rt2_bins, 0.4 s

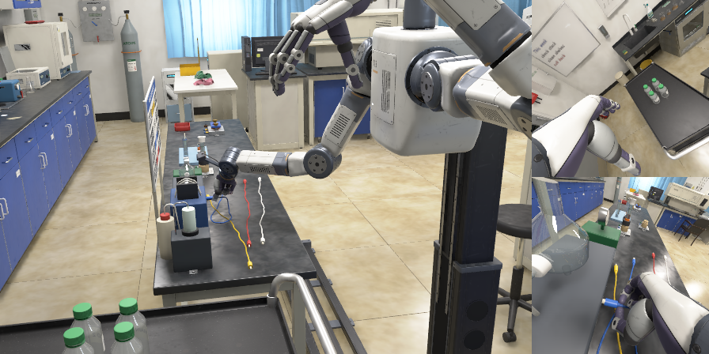R 529 -607 42, 34 -6 -94, -17 -99 0, 0, tips 17 35 106, 19 54 107, 7 44 72, -10 40 64, -21 39 58. L 382 434 604, 0 0 -100, -100 0 0, 96, tips 15 12 123, 21 -106 124, 4 -106 125, -13 -107 122, -28 -104 102. Base. Camera 555 1208 725, -11 -94 -32, -99 13 -3

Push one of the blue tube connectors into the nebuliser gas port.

0 136 128 129 128 127 114 254 128 128 128 128 128 129 128 128 126 128 128 126 128 128 127 128 128 128 128 128 128 0 128 128 128 128 128 128 128 128 128 128 128 128 128 128 128 128 128 128
